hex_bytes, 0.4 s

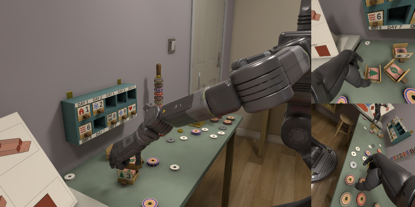R 411 366 1218, 0 100 0, -73 1 -69, 45, tips 15 6 124, 15 88 125, 6 44 74, -10 40 66, -21 39 59. L -108 420 681, -6 95 32, 98 0 19, 45, tips 15 -6 124, 15 -87 125, 7 -43 74, -10 -40 66, -22 -39 59. Base. Camera 499, 0 29 96, 100 1 0

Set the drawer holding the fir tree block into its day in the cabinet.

8008008008008008008878008008008008008008008008008008008008008008007AC7E68437088D6A77881800800800800800800800800800800800800800800800800800800
